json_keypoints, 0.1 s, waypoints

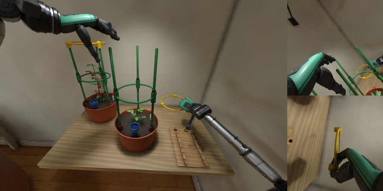R 735 -351 153, 59 -56 -59, 75 65 13, 16, tips 15 30 124, 24 61 125, 6 61 125, -9 41 58, -21 40 52. L 588 96 543, 42 -48 -77, -51 58 -63, 95, tips 15 9 124, 21 -101 126, 4 -102 125, -13 -103 122, -28 -101 104. Base. Head -4 19. Camera 174 -6 574, 87 -7 -49, -7 -100 1
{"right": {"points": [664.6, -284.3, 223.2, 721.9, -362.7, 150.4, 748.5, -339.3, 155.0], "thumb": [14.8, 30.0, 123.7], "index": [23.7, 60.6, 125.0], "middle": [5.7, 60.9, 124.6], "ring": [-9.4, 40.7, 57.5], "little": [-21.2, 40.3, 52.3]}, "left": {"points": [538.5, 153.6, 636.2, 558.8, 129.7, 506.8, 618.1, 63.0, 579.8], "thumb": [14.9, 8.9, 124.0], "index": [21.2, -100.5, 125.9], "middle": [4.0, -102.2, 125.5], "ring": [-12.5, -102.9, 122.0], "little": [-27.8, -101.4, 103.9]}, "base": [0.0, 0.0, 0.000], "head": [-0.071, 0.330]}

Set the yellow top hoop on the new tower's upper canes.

{"right": {"points": [655.7, -271.7, 276.4, 715.0, -348.5, 204.9, 731.7, -334.9, 207.4], "thumb": [15.8, 42.0, 120.7], "index": [22.6, 54.4, 123.0], "middle": [5.5, 54.1, 121.9], "ring": [-9.5, 40.8, 57.2], "little": [-20.9, 40.3, 52.2]}, "left": {"points": [541.9, 203.2, 627.3, 562.2, 179.1, 498.0, 621.4, 112.7, 570.8], "thumb": [14.9, 8.9, 124.3], "index": [21.2, -102.6, 125.8], "middle": [4.0, -102.3, 125.4], "ring": [-12.5, -103.0, 122.0], "little": [-27.8, -101.6, 104.1]}, "base": [0.2, 0.3, 0.000], "head": [-0.072, 0.332]}
